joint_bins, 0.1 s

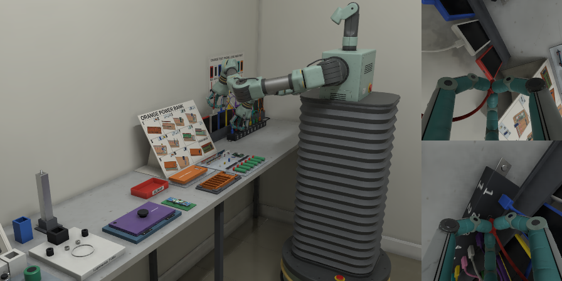R joints 64 17 -77 74 70 -89 85, 646 -82 55, 41 0 -91, 91 0 41, 8, tips 0 -9 133, 13 4 134, -13 4 133. L joints 74 21 -63 79 87 -111 84, 672 123 217, 41 -1 -91, -91 1 -41, 7, tips 0 9 131, 11 -5 133, -12 -6 133. Torso joints 385. Base. Camera -471 1924 679, 52 -80 -29, -84 -54 0

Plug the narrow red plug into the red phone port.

128 128 128 128 128 128 128 18 128 128 128 128 128 128 128 128 128 128 128 128 128 128 128 128 12 128 128 128 128 128 128 128 128 128 128 128 128 128
